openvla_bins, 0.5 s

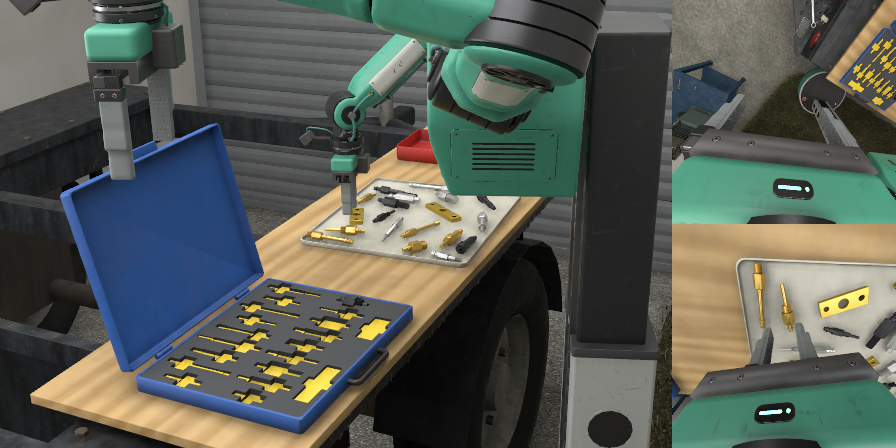R 29 -39 2146, 5 93 36, 21 -36 91, 33. L -182 -74 957, 4 93 37, 15 -37 92, 110. Base. Camera 827, -4 -93 -37

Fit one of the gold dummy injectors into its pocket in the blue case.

128 133 135 128 125 128 77 128 128 128 128 128 128 255 128 128 128
